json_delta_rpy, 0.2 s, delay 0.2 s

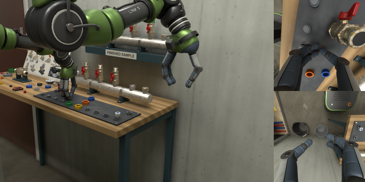R 378 -334 195, 0 0 -100, -8 100 0, 37, tips 0 -28 146, 12 27 147, -12 27 147. L 418 243 17, 0 0 -100, 96 29 0, 2, tips 0 9 145, 12 -10 147, -12 -10 147. Base. Camera -298 -688 375, 77 58 -28, 61 -79 3

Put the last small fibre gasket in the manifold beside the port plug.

{"left": {"position": {"x": 7.8, "y": -20.3, "z": 21.9}, "grip": 0.00}}
